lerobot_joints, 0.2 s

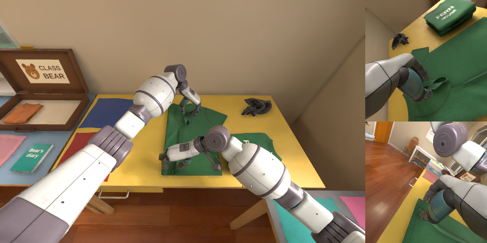R joints 45 33 -43 115 73 -64 -43, 509 44 789, 0 26 -96, 0 96 26, 32, tips 22 32 153, 29 85 155, 6 85 154. L joints 78 6 -41 56 56 -86 -60, 839 -30 796, 1 22 -98, -1 98 22, 32, tips 22 -32 153, 30 -84 155, 6 -84 155. Torso joints 466. Base. Head 0 48. Camera 202 0 1423, 67 0 -74, 0 -100 0
{"right_j1.pos": 45.5, "right_j2.pos": 32.6, "right_j3.pos": -43.4, "right_j4.pos": 114.7, "right_j5.pos": 72.8, "right_j6.pos": -63.7, "right_j7.pos": -42.9, "right_grip.pos": 27, "right_thumb_x.pos": 21.5, "right_thumb_y.pos": 31.7, "right_thumb_z.pos": 153.0, "right_index_x.pos": 29.5, "right_index_y.pos": 84.5, "right_index_z.pos": 154.8, "right_middle_x.pos": 5.7, "right_middle_y.pos": 84.5, "right_middle_z.pos": 154.3, "left_j1.pos": 77.7, "left_j2.pos": 5.6, "left_j3.pos": -40.7, "left_j4.pos": 56.3, "left_j5.pos": 55.9, "left_j6.pos": -85.5, "left_j7.pos": -59.7, "left_grip.pos": 27, "left_thumb_x.pos": 21.8, "left_thumb_y.pos": -31.8, "left_thumb_z.pos": 153.3, "left_index_x.pos": 30.0, "left_index_y.pos": -84.4, "left_index_z.pos": 154.7, "left_middle_x.pos": 5.8, "left_middle_y.pos": -84.2, "left_middle_z.pos": 154.5, "t1.pos": 465.7, "forward.pos": 0.0, "left.pos": 0.0, "turn_left.pos": 0.0, "pan.pos": 0.1, "tilt.pos": 48.0}

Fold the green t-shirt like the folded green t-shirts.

{"right_j1.pos": 50.5, "right_j2.pos": 30.4, "right_j3.pos": -48.0, "right_j4.pos": 115.7, "right_j5.pos": 64.3, "right_j6.pos": -70.9, "right_j7.pos": -33.8, "right_grip.pos": 28, "right_thumb_x.pos": 21.4, "right_thumb_y.pos": 31.8, "right_thumb_z.pos": 153.1, "right_index_x.pos": 29.4, "right_index_y.pos": 85.2, "right_index_z.pos": 154.8, "right_middle_x.pos": 5.7, "right_middle_y.pos": 84.4, "right_middle_z.pos": 154.2, "left_j1.pos": 75.2, "left_j2.pos": 7.8, "left_j3.pos": -36.1, "left_j4.pos": 58.1, "left_j5.pos": 61.2, "left_j6.pos": -84.4, "left_j7.pos": -63.4, "left_grip.pos": 27, "left_thumb_x.pos": 21.7, "left_thumb_y.pos": -31.9, "left_thumb_z.pos": 153.3, "left_index_x.pos": 30.1, "left_index_y.pos": -84.3, "left_index_z.pos": 154.8, "left_middle_x.pos": 5.8, "left_middle_y.pos": -84.1, "left_middle_z.pos": 154.5, "t1.pos": 465.6, "forward.pos": 0.1, "left.pos": 0.2, "turn_left.pos": 0.0, "pan.pos": 0.2, "tilt.pos": 48.0}
